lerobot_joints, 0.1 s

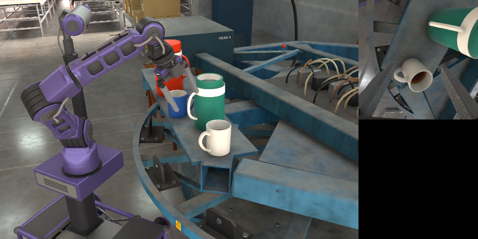R joints 63 52 121 90 -44 89 72, 456 71 172, 23 36 -90, 34 84 42, 80. Torso joints 88. Camera 926 -797 573, -45 78 -43, 88 48 -3
{"j1.pos": 62.7, "j2.pos": 52.0, "j3.pos": 121.3, "j4.pos": 89.9, "j5.pos": -43.6, "j6.pos": 89.3, "j7.pos": 71.6, "grip.pos": 100, "t1.pos": 88.5}

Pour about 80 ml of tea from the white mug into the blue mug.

{"j1.pos": 63.9, "j2.pos": 55.6, "j3.pos": 119.8, "j4.pos": 88.5, "j5.pos": -41.6, "j6.pos": 87.1, "j7.pos": 88.0, "grip.pos": 100, "t1.pos": 87.1}
